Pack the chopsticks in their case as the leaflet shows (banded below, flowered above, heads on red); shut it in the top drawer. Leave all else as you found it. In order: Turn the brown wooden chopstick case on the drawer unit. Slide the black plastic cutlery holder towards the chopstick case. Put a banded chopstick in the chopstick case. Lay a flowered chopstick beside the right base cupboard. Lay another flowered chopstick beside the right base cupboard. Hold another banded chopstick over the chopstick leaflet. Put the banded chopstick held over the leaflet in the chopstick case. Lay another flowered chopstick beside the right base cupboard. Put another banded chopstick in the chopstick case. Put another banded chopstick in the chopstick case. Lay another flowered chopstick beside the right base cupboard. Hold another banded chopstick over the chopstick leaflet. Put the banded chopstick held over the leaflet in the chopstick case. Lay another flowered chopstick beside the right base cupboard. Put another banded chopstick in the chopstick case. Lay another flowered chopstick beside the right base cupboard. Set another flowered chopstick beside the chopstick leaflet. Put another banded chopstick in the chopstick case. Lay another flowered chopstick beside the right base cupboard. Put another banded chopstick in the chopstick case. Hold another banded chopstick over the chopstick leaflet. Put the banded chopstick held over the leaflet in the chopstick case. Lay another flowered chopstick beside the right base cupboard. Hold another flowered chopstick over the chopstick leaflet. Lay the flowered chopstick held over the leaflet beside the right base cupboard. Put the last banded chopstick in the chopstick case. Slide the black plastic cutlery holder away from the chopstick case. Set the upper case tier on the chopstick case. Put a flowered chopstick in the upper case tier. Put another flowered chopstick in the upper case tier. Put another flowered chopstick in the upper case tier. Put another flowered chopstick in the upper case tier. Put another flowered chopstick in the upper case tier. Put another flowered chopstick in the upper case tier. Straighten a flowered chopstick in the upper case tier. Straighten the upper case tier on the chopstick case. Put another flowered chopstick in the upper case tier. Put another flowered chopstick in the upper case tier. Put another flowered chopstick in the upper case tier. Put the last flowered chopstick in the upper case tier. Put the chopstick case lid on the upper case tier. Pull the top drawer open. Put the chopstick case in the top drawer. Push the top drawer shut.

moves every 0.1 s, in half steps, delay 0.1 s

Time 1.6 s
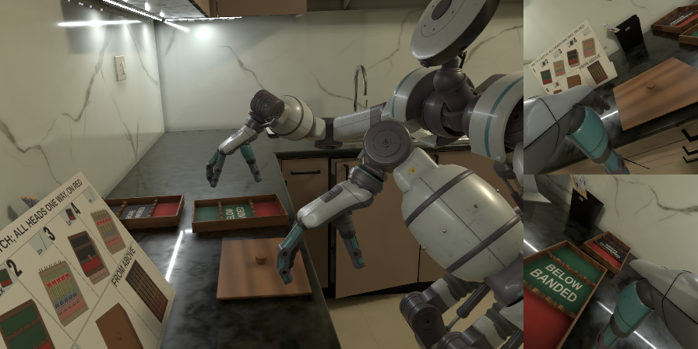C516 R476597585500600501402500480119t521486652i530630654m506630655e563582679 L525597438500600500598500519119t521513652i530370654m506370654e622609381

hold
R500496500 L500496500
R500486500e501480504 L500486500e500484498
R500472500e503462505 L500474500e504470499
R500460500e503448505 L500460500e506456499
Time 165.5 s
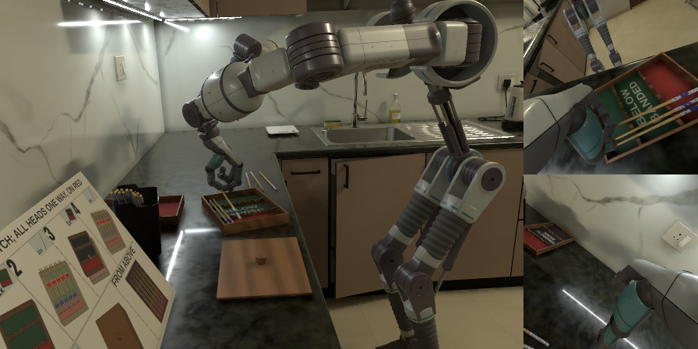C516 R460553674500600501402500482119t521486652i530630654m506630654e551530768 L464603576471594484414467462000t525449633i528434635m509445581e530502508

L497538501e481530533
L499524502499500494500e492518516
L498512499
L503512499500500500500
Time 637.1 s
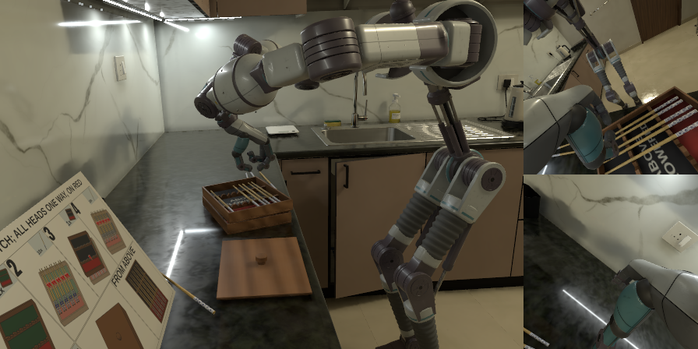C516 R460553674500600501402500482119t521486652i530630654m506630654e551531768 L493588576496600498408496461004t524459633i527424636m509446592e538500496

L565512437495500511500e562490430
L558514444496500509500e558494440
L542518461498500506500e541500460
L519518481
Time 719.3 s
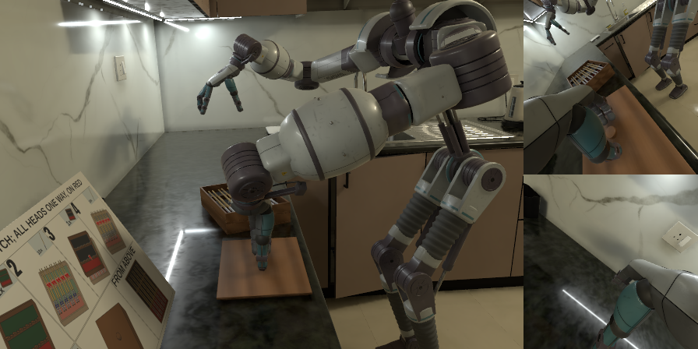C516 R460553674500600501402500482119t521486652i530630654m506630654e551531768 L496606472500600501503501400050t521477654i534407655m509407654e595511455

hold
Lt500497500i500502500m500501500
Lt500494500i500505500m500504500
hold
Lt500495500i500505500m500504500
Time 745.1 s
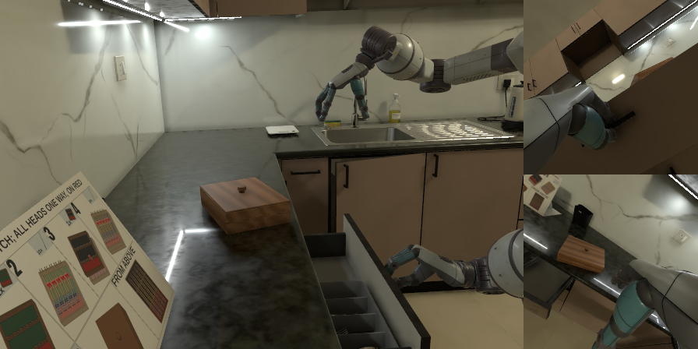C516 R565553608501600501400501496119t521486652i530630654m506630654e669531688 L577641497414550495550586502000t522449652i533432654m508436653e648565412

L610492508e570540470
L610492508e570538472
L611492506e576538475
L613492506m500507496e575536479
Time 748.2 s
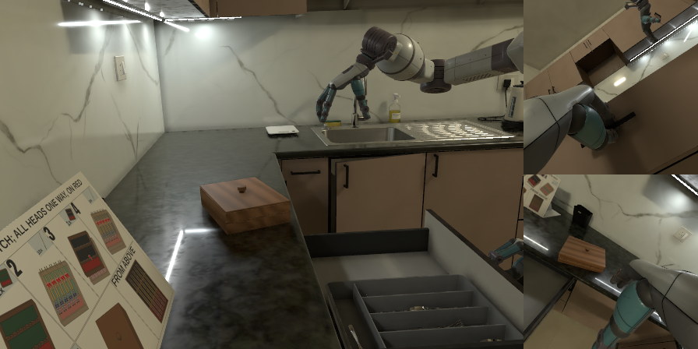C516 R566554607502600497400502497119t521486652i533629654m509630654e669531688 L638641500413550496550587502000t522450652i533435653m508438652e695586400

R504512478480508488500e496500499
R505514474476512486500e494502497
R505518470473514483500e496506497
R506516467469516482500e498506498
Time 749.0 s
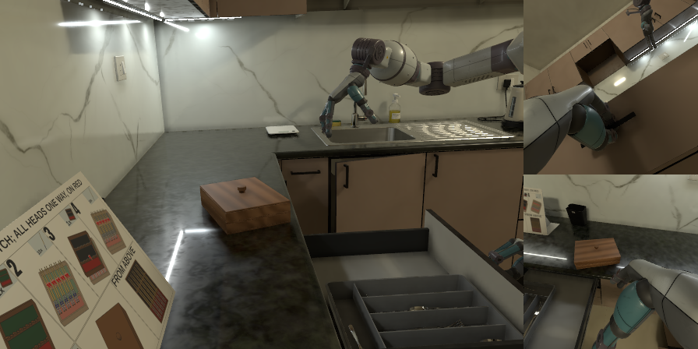C516 R568559592521587456405529512119t521486652i533630654m509630654e667533687 L638641500413550495549587502000t522450652i533435653m508438652e695586400

R502504456456530464500e495510495
R500500455453534459500e495510495
R495496459451536455500e495512493
R491492460452538453500e495512493
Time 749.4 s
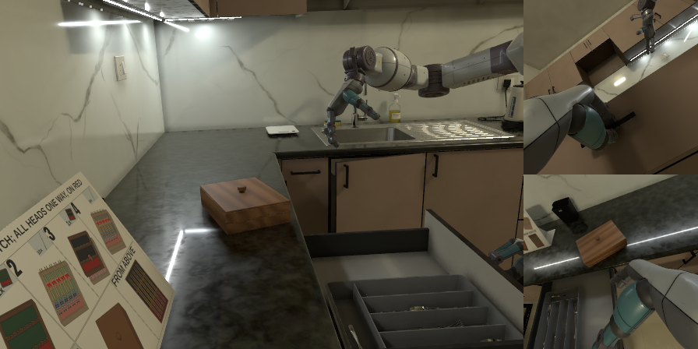C516 R569559581529560426421559517119t521486652i533630654m509630654e666535685 L638641500413550496550587502000t522450652i533435653m508438652e695587400

R486488463450538448500e493512493
R481486468449540442500e493512493
R472482475448542438500e494512491
R465478479449542434500e494512491
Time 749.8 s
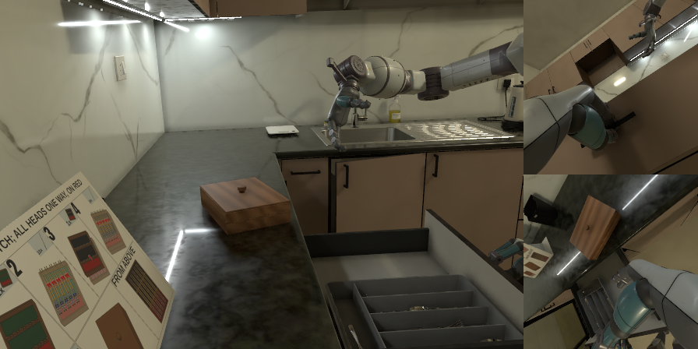C516 R565555573519519404455589509119t521486652i533630654m509630654e664538684 L638641500413550496550587502000t522450652i533435653m508438652e695587400

R460476485447542432500e492514490
R451472489448542430500e492514490
R442466496445540431500e490512490
R433456500443540433500e488510488
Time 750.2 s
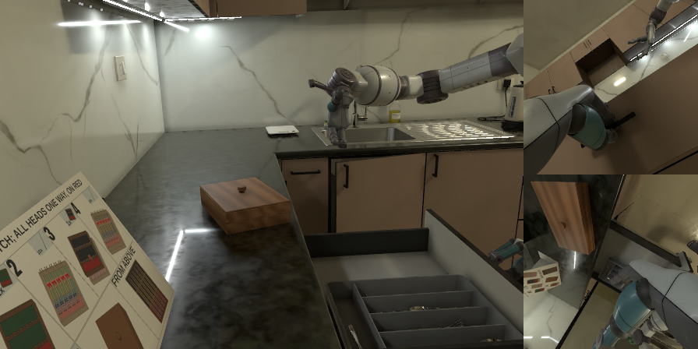C516 R554548569488480403502598479119t521486652i533630654m509630654e662540681 L638641500413550495550587502000t522450652i533435653m508438652e695587400

R424448505440540436500e488508488
R417436509439540442500e488504490
R410430516439542446500e482502489
R404426523438542448500e482500489
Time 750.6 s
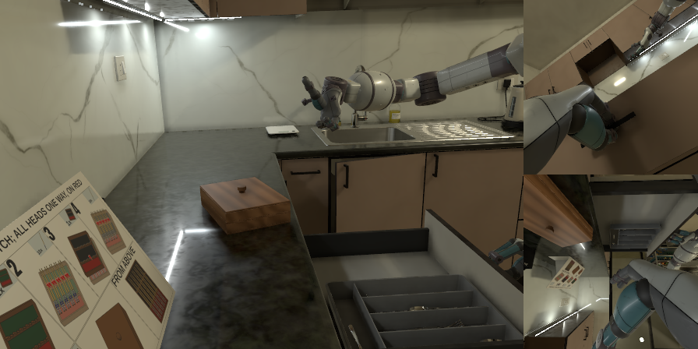C516 R535535571448457426529572437119t521486652i533630654m509630654e659542679 L638641500413550495549587502000t522450652i533435653m508438652e695586400

R403426529438542450500e478498486
R404434536440542451500e476494486
R410446539442540449500e474494485
R420460538444538447500e474492485
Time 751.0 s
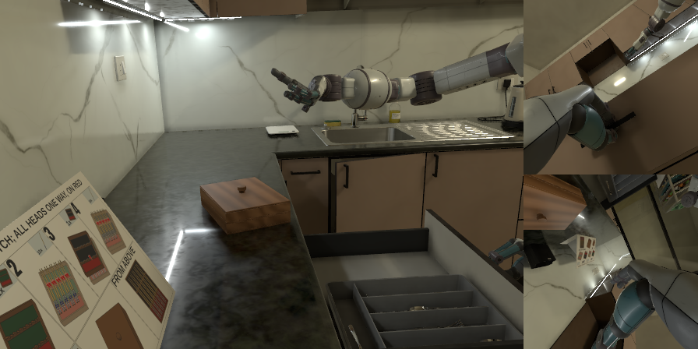C516 R513521579415459466524526407119t521486652i533630654m509630654e654541676 L638641500413550495549587502000t522450652i533435653m508438652e695587400

R428474536447534446500e474490485
R439484532449532446500e475488483
R449500523451530444500
R461512515453526443500
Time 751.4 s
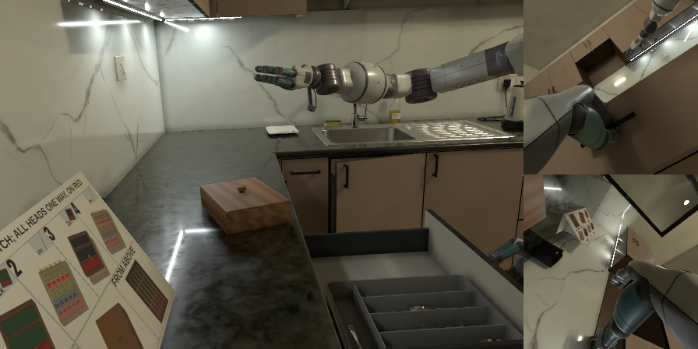C516 R498518588401490499503483402119t521486652i533630654m509630654e648538673 L638641500413550495549587502000t522450652i533435653m508438652e695587400

R470524509456524441500e474484485
R481530505458522442500e474482485
R490542498462520440500e474480485
R500550498464520439500e478476488
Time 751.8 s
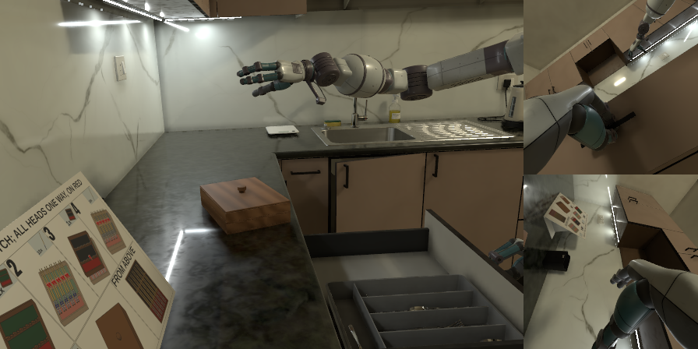C516 R492526590406533512474457413119t521486652i533630654m509630654e643535669 L638641500413550495550587502000t522450652i533435653m508438652e695587400

R509558497464518439500e477472490
R514558502466520439500e481470493
R517562505470520442500e483468495
R521556508473520444500e485466495
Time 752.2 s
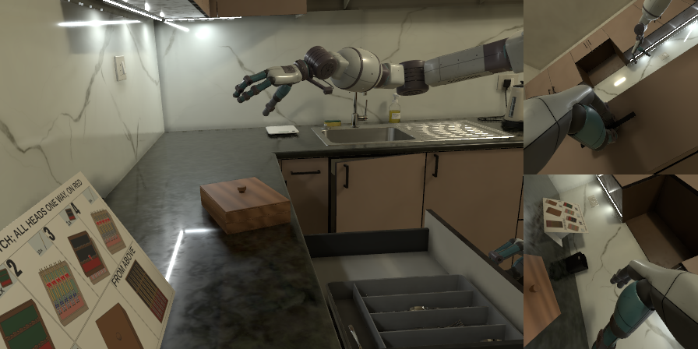C516 R494541590432572510443456431119t521486652i533630654m509630654e639530667 L638641500413550495550587502000t522450652i533435653m508438652e695587400

R524556512475520447500e488468498
R528548515476522451500e488470498
R529544519480522454500e490472498
R527534519483520458500e492472499
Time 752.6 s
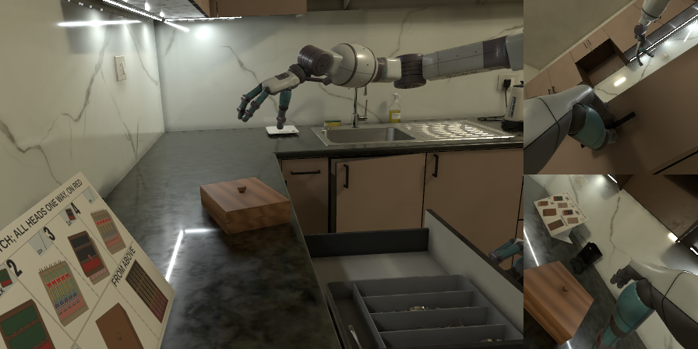C516 R500553593463593503420470448119t521486652i533630654m509630654e636524667 L638641500413550495550587502000t522450652i533435653m508438652e695587400

R525530519484520463500e492474499
R525526517486518465500e494478499
R523520516489518470500e494480499
R520514514492514476500e496482499
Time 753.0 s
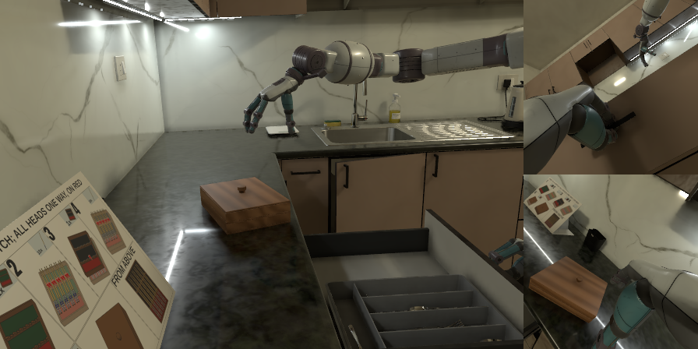C516 R507560596489599496408488462119t521486652i533630654m509630654e635519666 L638641500413550496550587502000t522450652i533435653m508438652e695587400

R518510511493512481500e498486500
R515506509495510485500e498488500
R511506506496508489500e498490500
R507504505497504491500
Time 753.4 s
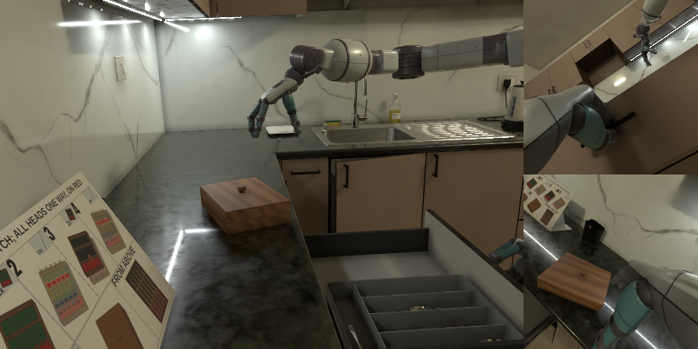C516 R511562598501600491404499471119t521486652i533630654m509630654e634516667 L638641500413550495549587502000t522450652i533435653m508438652e695586400

R504498503499502496500
hold
hold
hold
hold
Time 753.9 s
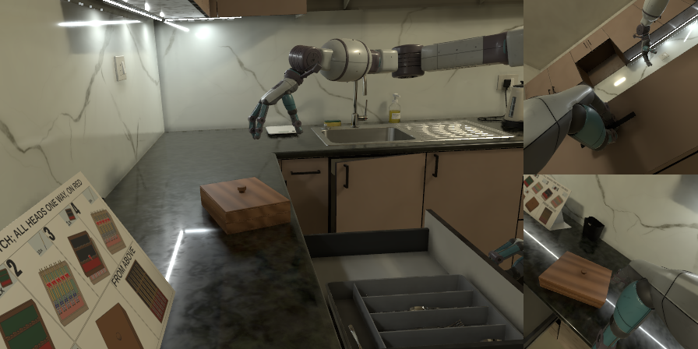C516 R511563598504599491404501472119t521486652i533630654m509630654e634515666 L638641500413550496550587502000t522450652i533435653m508438652e695586400

hold
R502498500
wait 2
L506494501t502482493i499507497m500505497
Lt501495498i500502499m500501499
L508494501t500501500i500499500m500499500
L510494502
L512496500t500499500i500499500m500499500e513502496
L510498500t500498499i500499500m500499499e521504496
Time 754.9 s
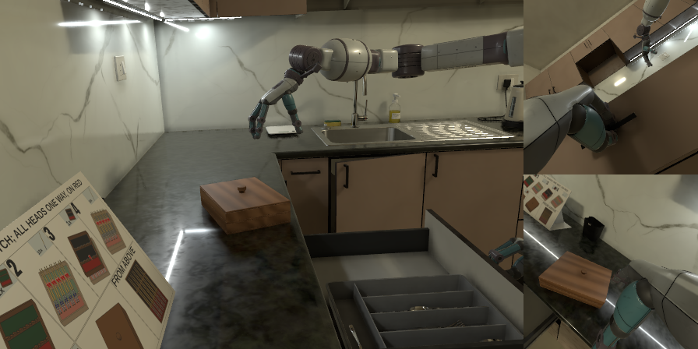C516 R511563598504599491404501472119t521486652i533630654m509630654e634515666 L639640500413549496549587502000t521455653i533434654m508436652e696586400

R502498500 L510500500t501499499i500496500m500497499e525504494
L510500500t501504499i500491501m500490501e525504496
Lt501509499i500488501m500483501
Lt500515499i501486501m501480501
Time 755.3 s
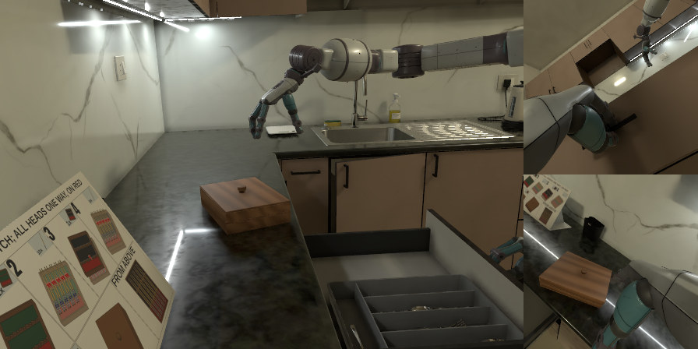C516 R511562598504599491404501472119t521486652i533630654m509630654e634515667 L640639500413550495550587502006t522457653i533430654m508431652e700587399

Lt500513500i501489500m501486501
Lt499507501m501494501
Rt500501500i500495501m500498500 L502500500t500500501i500497500m501500501
Rt500505501i500492501m500495500 L514492501t500501501i500494501m501497502
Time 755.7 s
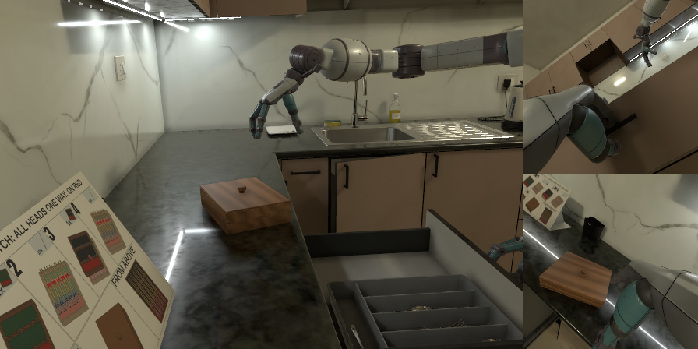C516 R512562598504599491404501472119t521486652i533630654m509630654e634515667 L641640500413550495550587502035t522471653i534417654m509414653e701587399

R502500500t500508501m500491500 L528480501t500505500i500491501m500493501
Rt500509501i501495500m500490500 L534464502t500509500i500490500m500490500
Rt500507500i501496500m500495500 L528448503t500511500i500490500m500489500
Rt500502500i500499500m500499500 L514426501t500512500i500490500m500489500e502480480
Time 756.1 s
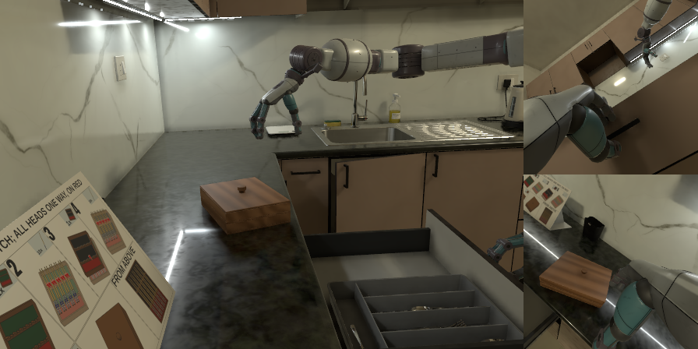C516 R512563598504599491404501472107t522494653i533621655m509622654e634515667 L646636501414550495550587502047t521475653i534408655m509408655e703587397

Rt500508501i500496500m500497500 L502408500t500512500i500489500m500489500e492474474
Rt500501500i500499500m500498500 L490400500t500512500i500489500m500489500e489470474
L478408498500502498500t500512500i500488500m500489500e487468473
Rt500497500i500501500 L443428498499510492500t500511500i500489500m500489500e472452464
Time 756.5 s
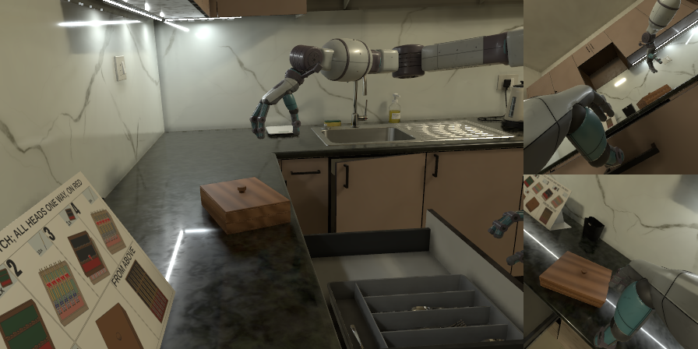C516 R512563598504599491404501472097t522501654i534617655m509618654e634515667 L647618501414551495551586502074t521489653i534395655m509394655e703582393

L412452494497516485500t500510500i500491500m500491500e459436456
L392464493495520483500t500506500e451424455
R498500500 L385468494497520481500e451420457
L387468494498520479500e454418461
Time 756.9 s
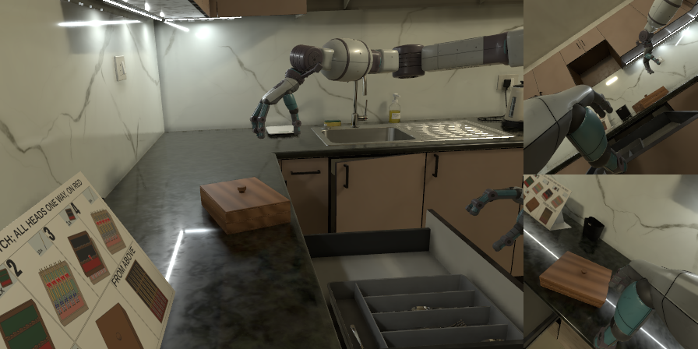C516 R512562598504599491404501472100t521498654i534618655m509618654e634515667 L631607500419558502558581495098t521502653i534383655m509383655e695570385

L387466494498520479500e455418466
L387468494495522481500e459418468
L385468494495522481500e460422474
L386468492498520479500e459424480
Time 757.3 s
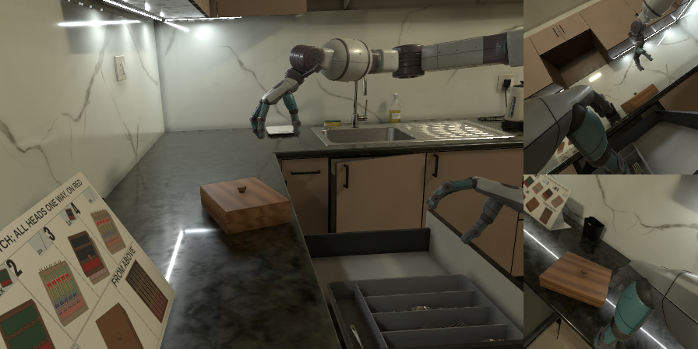C516 R512562598504599491404501472100t521498654i534618655m509618654e634515667 L609601500429569511568572484100t521502653i534382655m509382655e685554378

L386468492498520479500e458428486
L386468492498520479500e455430492
L383466493498520479500e449432499
L385466494498520479500e444432506
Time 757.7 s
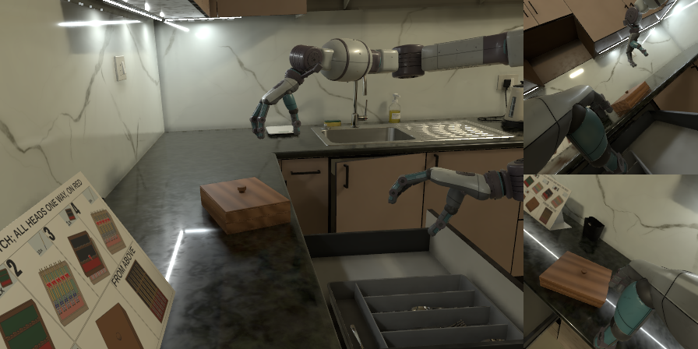C516 R512562598504599491404501472100t521498654i534618655m509618654e634515667 L586595499441579518574561472100t521502653i534382655m509382655e676540376

L389466494495518481500e439432511
L418470502484510485500
L451472512473502491500
L476474518465498494500
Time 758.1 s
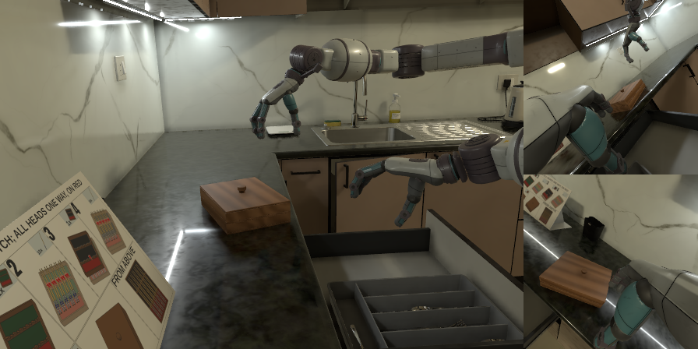C516 R512563598504599491404501472100t521498654i534618655m509618654e634515667 L566589498454587519577549460100t521502653i534382655m509382655e664527378

L484476520463498493500
L488478520461500493500e426444548
L486480520461500491500e425440554
L486480520461502489500
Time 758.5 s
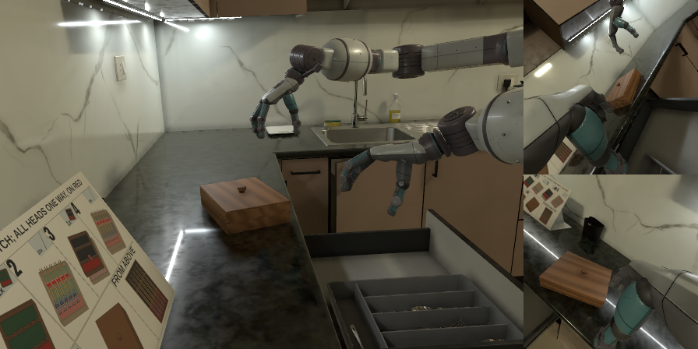C516 R512562598504599491404501472100t521498654i534618655m509618654e634515667 L562584501458591496579534450100t521502653i534382655m509382655e650517386

L486482520462504485500
L487482518464508483500
L487482518465510481500
L485482518467512482500e449438560
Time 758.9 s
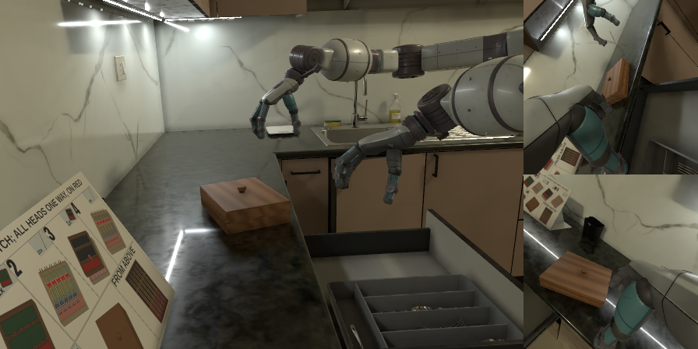C516 R512562598504599491404501472100t521498654i534618655m509618654e634515667 L559581504465590473579513440100t521502653i534382655m509382655e637505397

L487484518469512480500
L487484518471514479500
L487486516474518477500
L487484516476520475500
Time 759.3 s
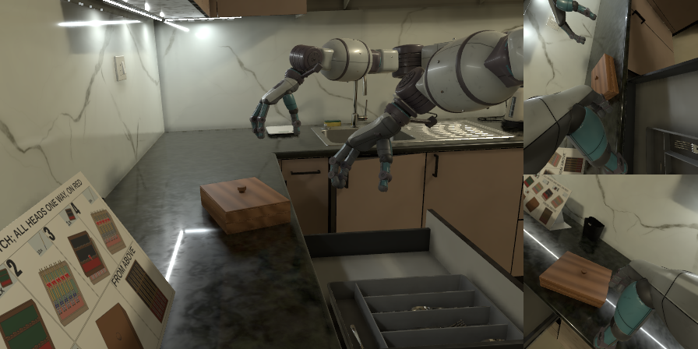C516 R512562598504599491404501472100t521498654i534618655m509618654e634515667 L557577507474586455573487433100t521502653i534382655m509382655e627494408

L487486514478520476500
L487486514480522476500
L487488514480524474500
L487488514484524475500
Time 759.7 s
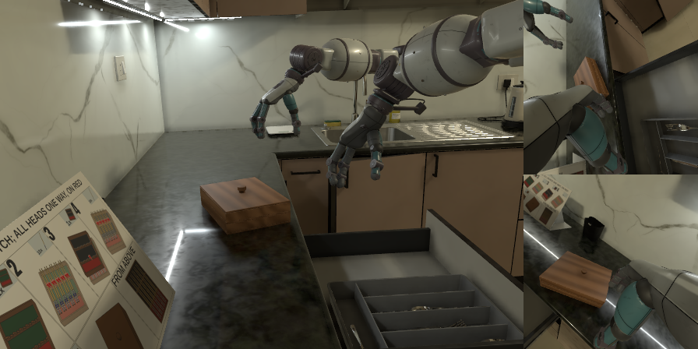C516 R512562598504599491404501472100t521498654i534618655m509618654e634515667 L555574509480581445558464427100t521502653i534382655m509382655e621486418

L487488514486526475500
L490490510488528476500e483488538
L490488510490528476500
L490490510494528477500
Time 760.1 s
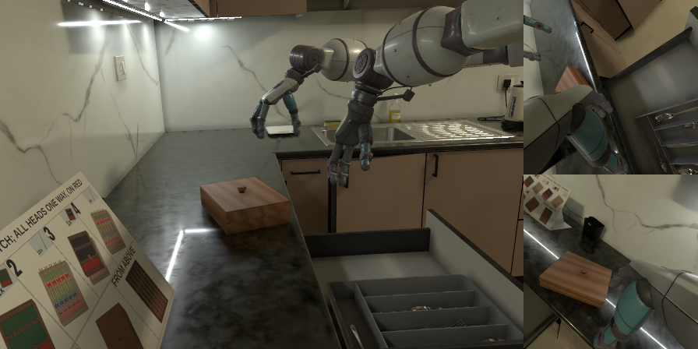C516 R512562598504599491404501472100t521498654i534618655m509618654e634515667 L553572512484578440535447423100t521502653i534382655m509382655e617483427

L490490510494530475500
L490492508496530475500
L490490510498530477500
L490490508500530478500
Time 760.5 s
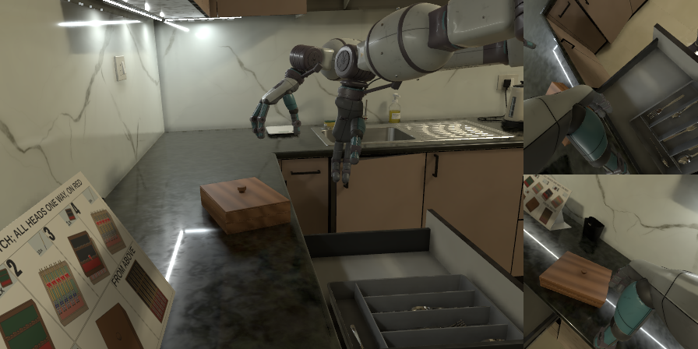C516 R512562598504599491404501472100t521498654i534618655m509618654e634515667 L551570514484578440508440420100t521502653i534382655m509382655e615484432

L492490509502532478500
L493492507504532478500e490510523
L491492506506532481500
L491490506507532481500
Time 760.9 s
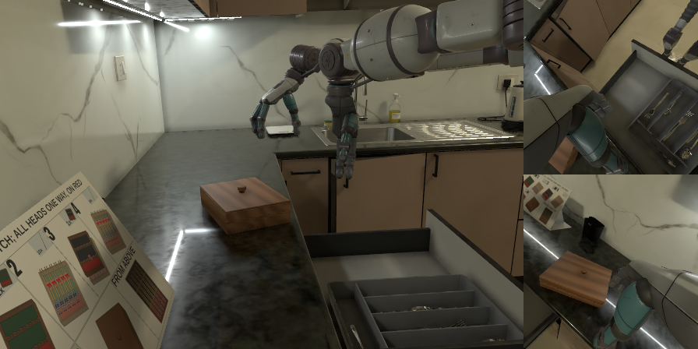C516 R512562598504599491404501472100t521498654i534618655m509618654e634515667 L549568516483582445480443421100t521502653i534382655m509382655e613488436

L493494507507532481500
L491492506509532481500
L491492506511532482500
L491492504513532484500
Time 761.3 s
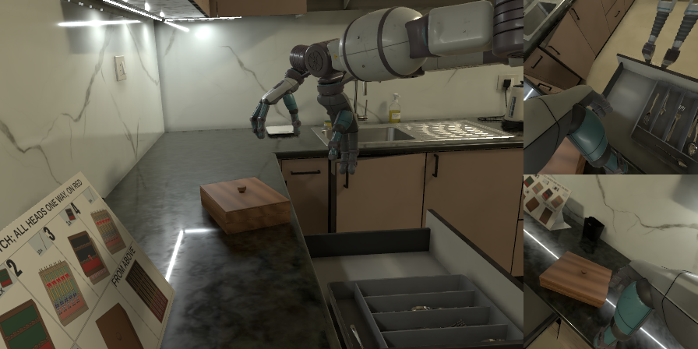C516 R512562598504599491404501472100t521498654i534618655m509618654e634515667 L547566518483587454455452425100t521502653i534382655m509382655e611491440

L493496505513532484500
L491494504515532486500e493514519
L491494504515532486500e492514521
L491494503517532487500e495514517
